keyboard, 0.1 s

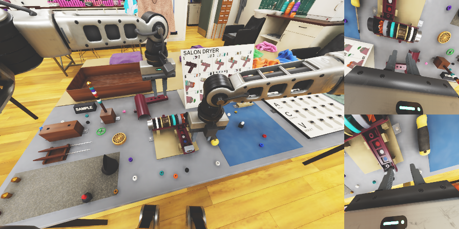R 106 368 227, 0 100 1, 99 0 11, 45. L -47 273 372, 0 100 0, -97 0 -23, 25. Base. Head 1 47. Camera 458, 0 73 68, 100 0 0

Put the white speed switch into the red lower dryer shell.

R> d23 f1 w12 e4
